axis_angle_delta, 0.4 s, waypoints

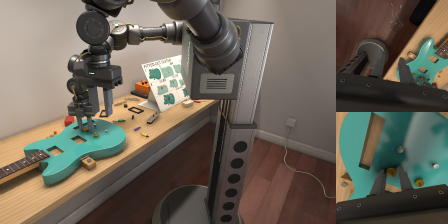R 571 20 63, 1 0 -100, -100 5 -1, 29. L 400 351 309, 0 0 -100, 92 -38 0, 31. Base. Camera 255 898 560, -5 -90 -43, -100 5 3

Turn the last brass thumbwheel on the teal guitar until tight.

right position: 0.0 -0.1 0.0; rotation: 0.01 0.02 1.00 23.2; gripper: 1.6
left position: 0.0 0.0 0.0
base: 0.0 0.0 0.0
